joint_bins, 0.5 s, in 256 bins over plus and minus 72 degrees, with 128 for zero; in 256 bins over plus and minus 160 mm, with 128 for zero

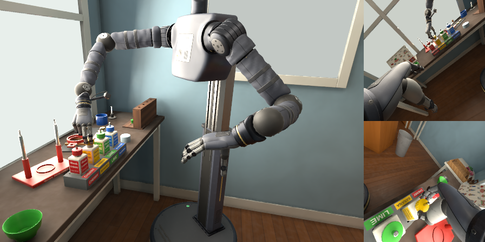R joints 84 28 -127 81 -46 19 123, 530 -81 938, -2 1 -100, 27 96 1, 30, tips 15 25 124, 24 70 125, 5 71 125, -11 43 56, -22 42 51. L joints -36 32 46 109 96 -81 -72, 290 431 1015, 18 -19 -96, -65 72 -26, 96, tips 15 12 123, 21 -106 124, 4 -106 125, -13 -107 122, -28 -104 102. Torso joints 873. Base. Camera 667 908 1362, -49 -81 -33, -86 51 4

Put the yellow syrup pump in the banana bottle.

138 122 110 136 131 107 149 41 129 128 127 128 127 127 128 128 128 128 128 128 128 128 128 128 128 128 128 128 128 128 255 128 128 128 128 128 128 128 128 128 128 128 128 128 128 128 128 128 128 128
